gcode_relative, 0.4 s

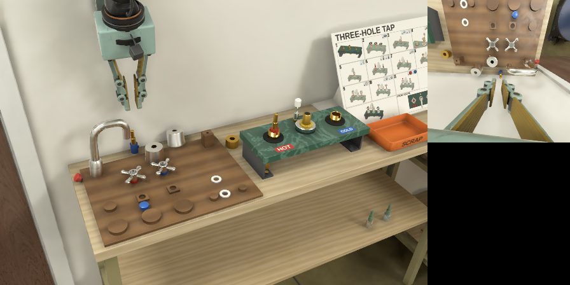R 805 384 180, 4 25 -97, -99 11 -2, 18. Camera 588 -576 720, 35 74 -57, 91 -42 1

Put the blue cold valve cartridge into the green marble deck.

G91 G1 X-5.7 Y7.3 Z-61.1 A0.8 B-0.2 C-2.0 S18.1
